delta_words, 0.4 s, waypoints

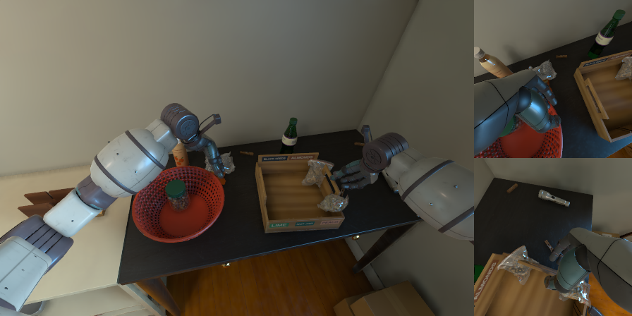R 397 637 539, -52 80 29, 85 53 6, 40, tips 21 28 153, 30 88 154, 6 89 154. L -64 576 531, 40 84 -38, 10 -45 -89, 27, tips 21 -34 153, 29 -81 155, 6 -81 155. Base. Head 12 44. Camera 1528, 0 69 72, 100 0 0

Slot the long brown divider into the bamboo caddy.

R right 78 up 64 near 25 tipaway 15 ccw 3 tipright 13t500500500i500500500m500500500 L left 149 down 9 away 1 tipaway 3 cw 3 tipright 5 close 1t500500501i500500500m500500500 B500500500 E499500
